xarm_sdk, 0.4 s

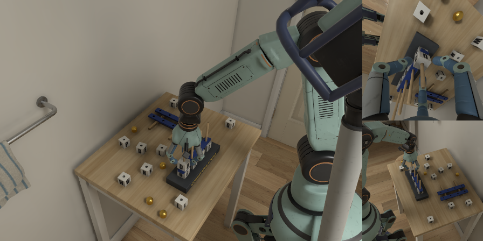R 358 97 123, 5 -1 -100, 99 -14 6, 49, tips 0 -32 146, 28 16 147, -28 16 147. Base. Camera 101 727 880, 30 -69 -66, -91 -42 3
arm.set_servo_cartesian([357.8, 97.3, 122.5, 176.8, 0.2, 82.2])
arm.set_gripper_position(293)
arm.move_thumb(0.0, -32.3, 146.4)
arm.move_index(28.2, 15.8, 146.9)
arm.move_middle(-28.5, 16.3, 146.9)
base.move(0.0, 0.0, 0.0)

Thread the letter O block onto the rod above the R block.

arm.set_servo_cartesian([355.4, 87.0, 186.2, 176.9, 0.2, 82.2])
arm.set_gripper_position(297)
arm.move_thumb(0.0, -32.6, 146.4)
arm.move_index(28.3, 16.0, 146.9)
arm.move_middle(-28.7, 16.7, 146.9)
